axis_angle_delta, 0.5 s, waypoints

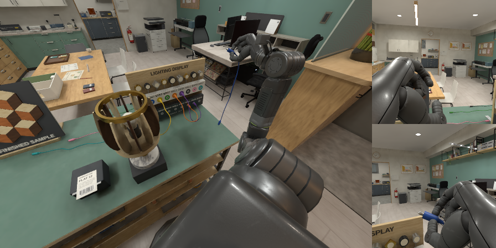R 328 -584 453, 87 -1 -49, 34 -71 62, 1, tips 18 35 107, 18 56 109, 7 46 62, -10 44 56, -22 42 50. L 388 336 452, 38 -79 -48, -79 0 -62, 15, tips 18 -26 107, 17 -68 108, 7 -44 74, -10 -41 66, -21 -39 60. Base. Head -44 45. Camera 49 -54 607, 50 -49 -71, -70 -71 0

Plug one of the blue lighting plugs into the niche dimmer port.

right position: 0.0 -0.1 0.0; rotation: 0.97 -0.21 0.13 0.1; gripper: 0.0; thumb: 0.1 1.4 -0.7; index: 0.3 -1.3 -0.8; middle: 0.0 0.0 0.0; ring: 0.0 0.0 0.0; little: 0.0 0.0 0.0
left position: 0.0 -0.1 0.0; rotation: 0.97 -0.25 0.06 0.1; gripper: 1.5; thumb: 0.0 0.0 0.0; index: 0.0 0.0 0.0; middle: 0.0 0.0 0.0; little: 0.0 0.0 0.0
base: 1.8 8.6 0.9
